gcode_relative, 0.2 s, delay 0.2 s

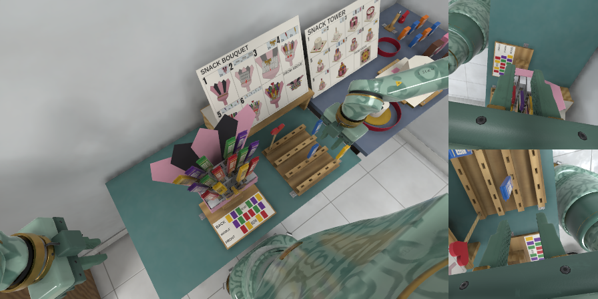R 301 -329 236, 1 6 -100, -100 1 0, 34. L 358 312 437, 1 -18 -98, 100 -1 1, 22. Base. Camera 190 105 905, 38 -21 -90, -58 -82 -5

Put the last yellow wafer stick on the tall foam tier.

T1 G91 G1 X-12.2 Y-33.7 Z-24.3 A-0.7 B-0.2 C0.0 S33.6
